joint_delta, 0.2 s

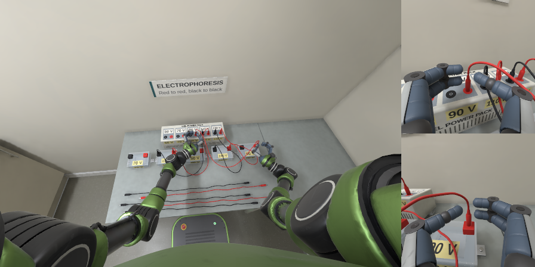R joints 51 10 49 86 -95 -36, 532 -422 944, 100 9 3, 8 -99 6, 17, tips 0 -17 130, 12 16 131, -12 17 131. L joints -17 5 62 113 -46 -37, 629 -22 980, 95 -31 4, -31 -95 -7, 17, tips 0 18 129, 12 -17 130, -12 -16 131. Torso joints 775. Base. Camera 104 -8 1768, 55 -5 -84, -9 -100 0

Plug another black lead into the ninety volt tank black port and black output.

R499504491500502495499t500500499i500500500m500500500 L500503493503498495499t500501500i500499500m500500500 T514 B500500500
